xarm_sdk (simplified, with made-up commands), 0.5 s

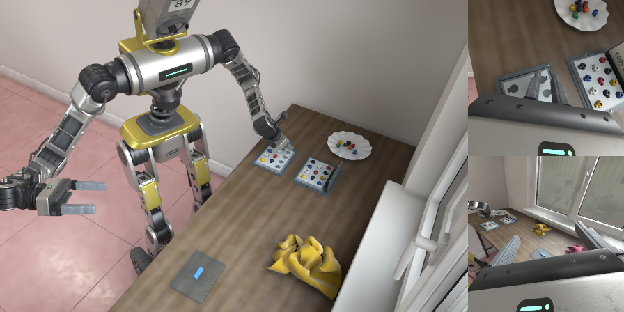R 355 -376 1095, 54 84 -7, 80 -48 36, 110. L 239 429 795, 8 67 -73, 99 -12 0, 21. Base. Camera 1053 -510 1821, -58 47 -67, 60 80 4
right.set_servo_cartesian([355.0, -376.1, 1094.8, 101.1, -68.8, 137.1])
right.set_gripper_position(850)
left.set_servo_cartesian([238.5, 429.0, 794.7, -179.9, -42.8, 83.2])
left.set_gripper_position(161)
base.move(0.0, 0.0, 0.0)

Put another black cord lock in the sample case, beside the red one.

right.set_servo_cartesian([355.0, -376.0, 1094.5, 101.1, -68.8, 137.1])
left.set_servo_cartesian([270.8, 542.8, 796.3, -180.1, -43.0, 62.4])
base.move(-0.2, 0.0, 0.0)
